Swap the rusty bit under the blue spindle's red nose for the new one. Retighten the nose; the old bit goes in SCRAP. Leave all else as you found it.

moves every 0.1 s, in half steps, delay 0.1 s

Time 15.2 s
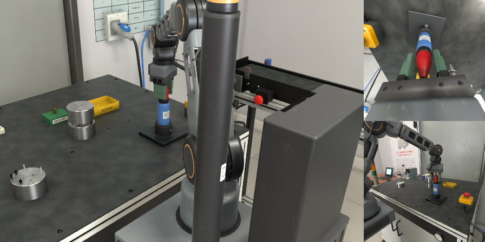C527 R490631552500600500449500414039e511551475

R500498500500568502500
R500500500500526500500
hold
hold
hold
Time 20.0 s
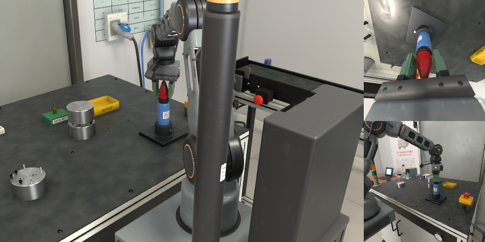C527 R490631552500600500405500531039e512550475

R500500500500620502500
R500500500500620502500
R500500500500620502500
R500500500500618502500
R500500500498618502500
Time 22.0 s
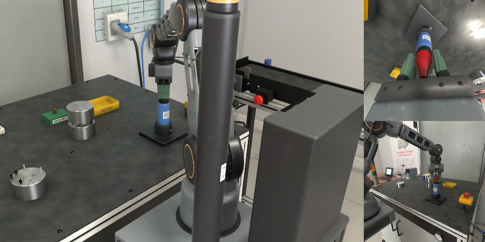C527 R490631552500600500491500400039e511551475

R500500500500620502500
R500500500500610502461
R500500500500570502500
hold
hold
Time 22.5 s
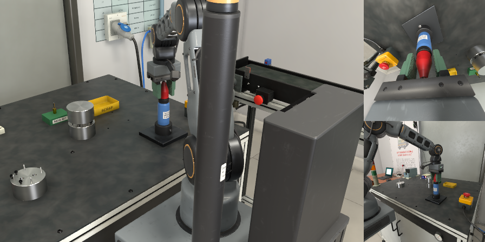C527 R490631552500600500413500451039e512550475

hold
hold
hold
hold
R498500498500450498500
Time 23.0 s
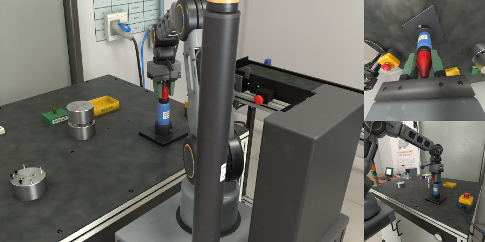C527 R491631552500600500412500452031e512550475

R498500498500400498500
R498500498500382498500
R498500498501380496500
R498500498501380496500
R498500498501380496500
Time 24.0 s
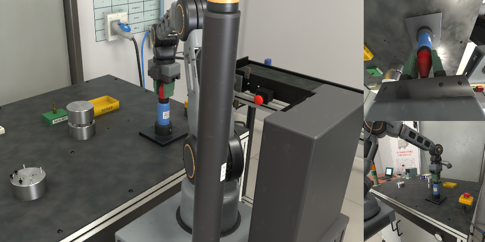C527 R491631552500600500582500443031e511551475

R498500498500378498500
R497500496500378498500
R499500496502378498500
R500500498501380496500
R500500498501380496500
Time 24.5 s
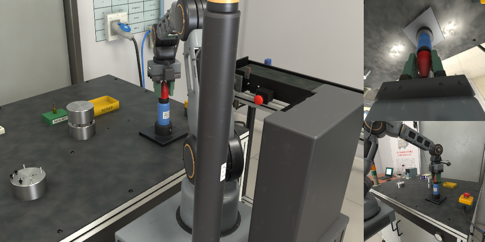C527 R490631552499600500587501549031e512550475

R500500498501378496500
R500500498501380496500
R500500498501380496500
R500500498501380496500
R500500498502378498500
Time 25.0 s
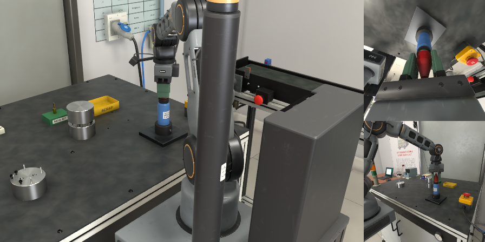C527 R490631552499600499494501600031e512551475

R500500498502378498500
R500500498502380498500
R500500498502380498500
R500500498502378498500
R500500498502388498510
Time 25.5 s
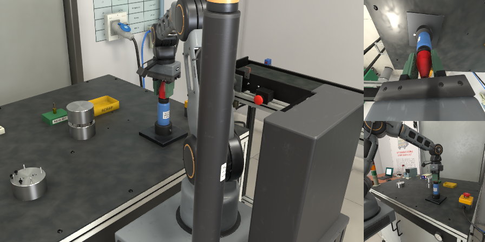C527 R491631552500600500407500538031e512550475

R498500498500430498508
hold
R498500498500494500500
hold
R500500500
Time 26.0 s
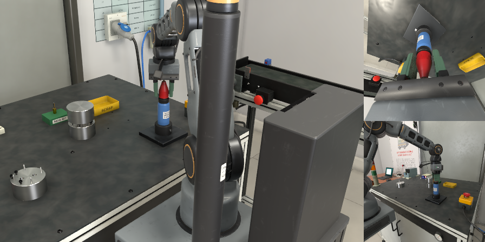C527 R490631552499600500400499496039e512550475

hold
hold
R500500500500550500500
R500500500500600500500
R500500500500618502500
R500500500500618502500
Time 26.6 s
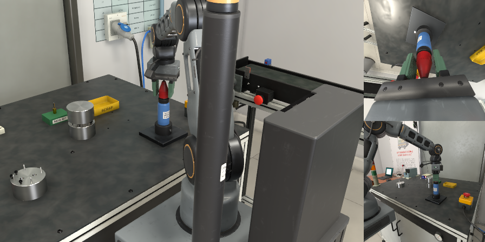C527 R490631552500600500405500531039e511550475

R500500500500620502500
R500500500500620502500
R500500500500618502500
R500500500500620502500
R500500500500620502500
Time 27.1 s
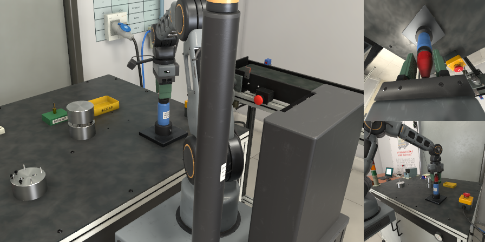C527 R490631552500600500487500599039e512550474

R500500500498618502500
R500500500498618502500
R500500500500620502500
R500500500500620502500
R500500500500620502500
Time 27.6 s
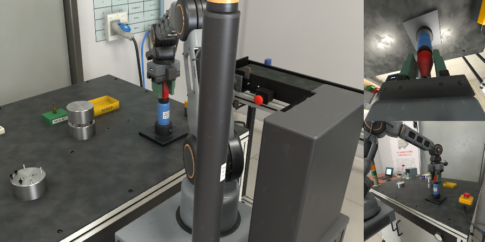C527 R490631552500600500584500555039e511550475

R500500500500620502500
R500500500500618502500
R500500500500620502500
R500500500500620502500
R500500500500618502500
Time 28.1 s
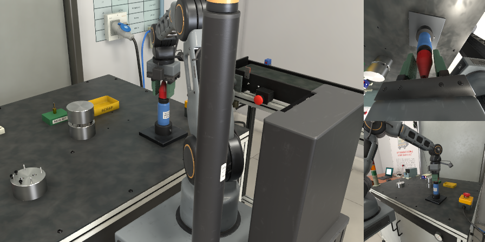C527 R490631552500600500586500448039e511550475

R500498500500618502500
R500500500500620502500
R500500500500620502500
R500500500500620502500
R500500500500620502500
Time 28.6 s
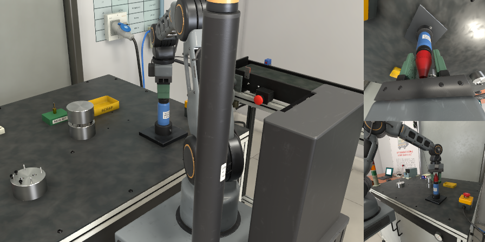C527 R490631552500600500491500400039e511550475

R500500500500620502500
R500500500500610502461
R500500500500570502500
hold
hold
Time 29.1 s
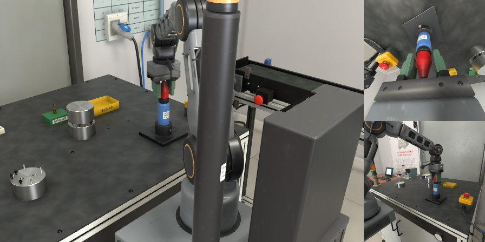C527 R490631552500600500413500451039e511550475

hold
hold
R498500500500500500500
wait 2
R498500500500450498500
R498500498500400498500
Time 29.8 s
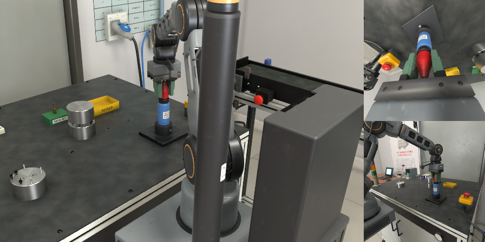C527 R491631552500600500412500452031e512550475

R498500498502382498500
R498500498502378498500
R498500498501380496500
R498500500501380496500
R498500500502378498500
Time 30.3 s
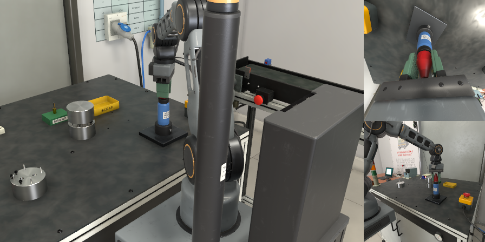C527 R491631552499600499495499400031e512550475

R498500498502378498500
R498500498504380497500
R498500498504380497500
R498500498502378498500
R497500496502378498500
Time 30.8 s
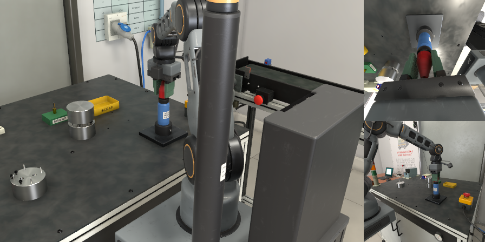C527 R491631552500600499588500452031e511551475

R497500496502378498500
R499500496502380498500
R500500498502378498500
R500500498501378496500
R500500498501380496500
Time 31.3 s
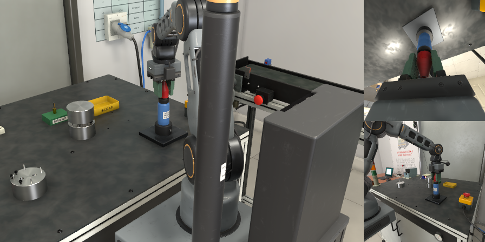C527 R490631552499600500581501558031e512550475

R500500498501380496500
R500500498501378496500
R500500498503378495500
R500500498503378495500
R500500498504378497500
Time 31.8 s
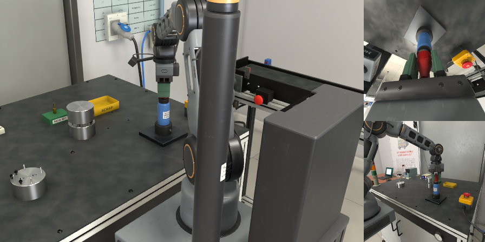C527 R490630552499600499483501599031e512551475

R500500498504380497500
R500500498504380497500
R500500500502380498500
R500500500502386498510
R498500500502428500508
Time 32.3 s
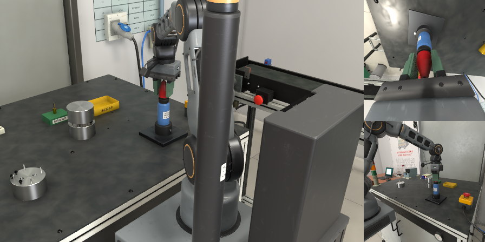C527 R491630552500600499404500527031e512550475

hold
hold
hold
R502500500500500500500
hold
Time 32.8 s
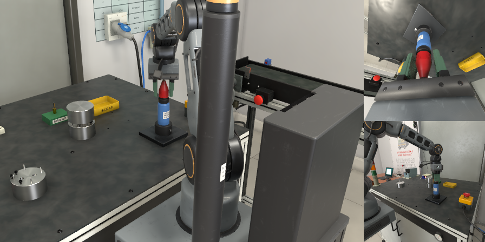C527 R490630552500600500400500496039e512550475

R500500500
hold
hold
R500500500500550500500
R500500500500600500500
R500500500500618502500
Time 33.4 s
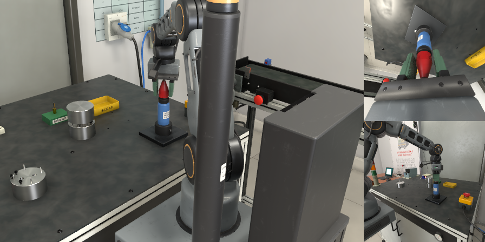C527 R490630552500600500402500521039e512550475

R500500500500620502500
R500500500500618502500
R500500500500618502500
R500500500500620502500
R500500500500620502500
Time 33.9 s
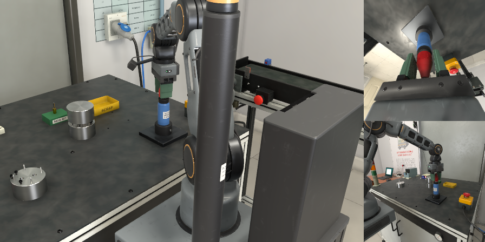C527 R490630552500600500476500597039e512550475

R500500500500620502500
R500500500498618502500
R500500500498620502500
R500500500500618502500
R500500500500620502500
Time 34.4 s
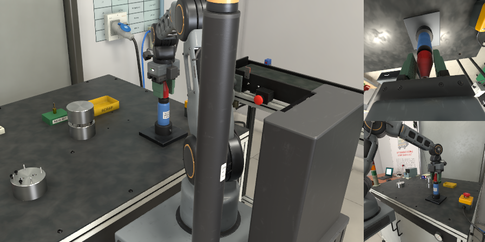C527 R490631552500600500577500564039e512550475

R500500500500618502500
R500500500500618502500
R500500500500618502500
R500498500500618502500
R500500500500618502500
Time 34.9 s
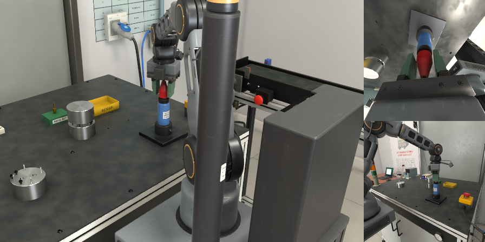C527 R490630552500600500591500459039e512550475

R500500500500620502500
R500500500500620502500
R500500500500620502500
R500500500500620502500
R500500500500620502500
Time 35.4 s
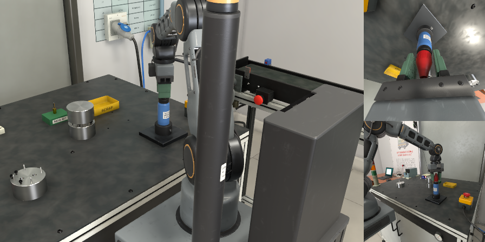C527 R490630552500600500502500400039e511550475

R500500500500620502500
R500500500500620502500
R500500500500610502461
R500500500500570502500
hold
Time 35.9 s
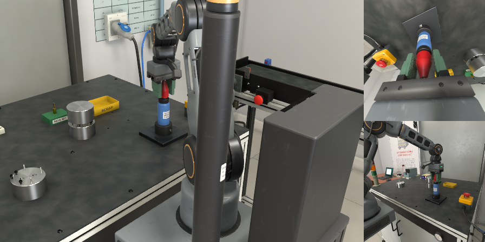C527 R490630552500600500414500448039e512550475

R500500500500504500500
hold
hold
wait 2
R498500498500452500500
R498500498500402498500
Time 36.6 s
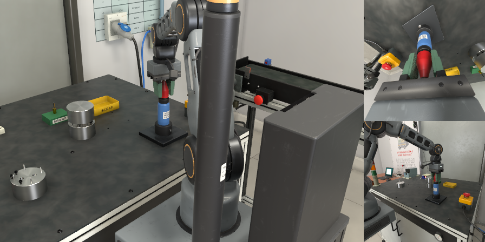C527 R491630552500600500414500449031e512550475

R498500498500384498500
R498500498500384498500
R498500498501384496500
R498500498501382496500
R498500498502382498500
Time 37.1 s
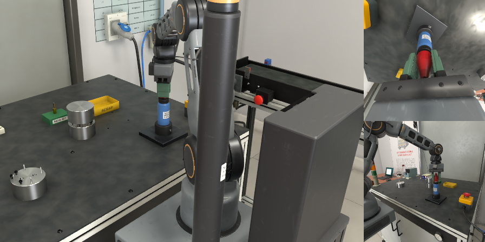C527 R491630552500600500503500400031e512550475

R500500498502384498500
R498500498502382498500
R498500498502382498500
R498500498502382498500
R498500498502382498500
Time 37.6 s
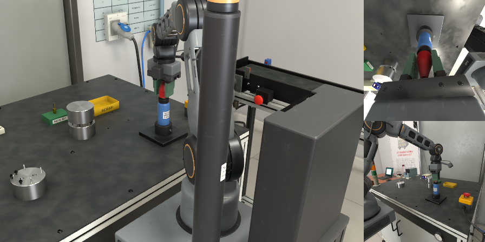C527 R491630552500600500590500456031e512550475

R498500498499382496500
R500500498499384496500
R499500496501382496500
R499500496501382496500
R500500498499382496500
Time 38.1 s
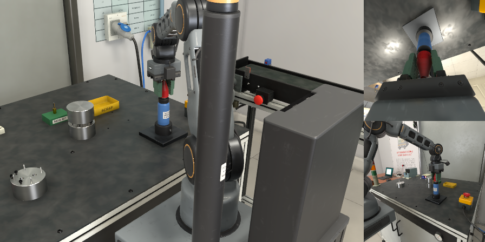C527 R490630552499600500581501559031e512550475

R500500498499382496500
R500500498501384496500
R500498498501384496500
R500498498504382497500
R500496498504382497500
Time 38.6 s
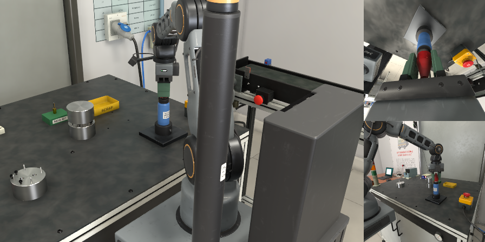C527 R490630552499600499485501599031e512551475

R500496498504384497500
R500496498504390497500
R500498500500430498500
hold
hold
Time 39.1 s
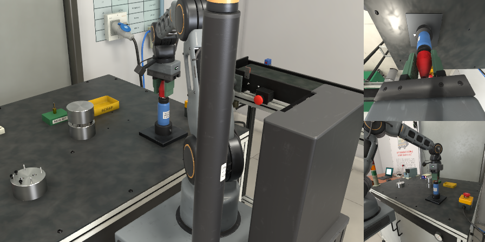C527 R490630552500600500416500554031e512550474

hold
R500486500
R500468500
R500440498500510500500
R500420498500522500500
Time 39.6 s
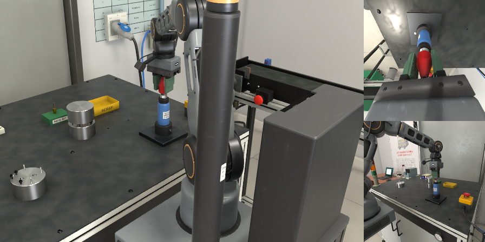C527 R490625552500600500416500555031e512550474

R498406498500536502500
R494406497500544502500
R481428493500542500500
R468460488500538500500
R454504486500542500500
